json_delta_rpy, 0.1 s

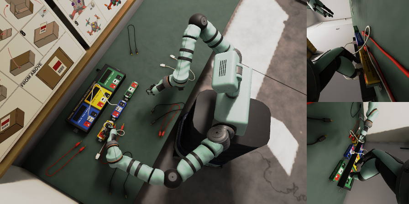R 520 44 143, 55 -33 -77, 50 86 0, 13, tips 12 21 105, 13 57 105, 5 36 62. L 700 299 36, 75 -29 -60, 19 96 -22, 5, tips 9 -30 103, 12 -58 106, 5 -38 53. Base. Camera 467 600 1333, 1 -38 -93, -97 -23 8

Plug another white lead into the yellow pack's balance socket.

{"left": {"position": {"x": -3.6, "y": 1.6, "z": 3.0}, "grip": 0.08}}
